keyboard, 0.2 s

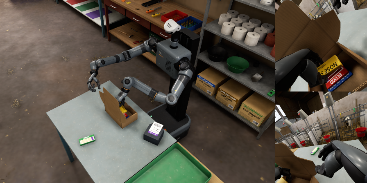R -335 1253 1316, 54 52 -66, -77 0 -63, 25, tips 17 26 124, 25 68 124, 6 68 125, -13 40 66. L -142 1333 1202, 10 99 -12, 79 -1 62, 36, tips 17 -22 123, 26 -74 125, 6 -75 124, -14 -43 57. Base. Camera 1450, 0 70 72, 100 0 0

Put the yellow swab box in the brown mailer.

L> f7 x15
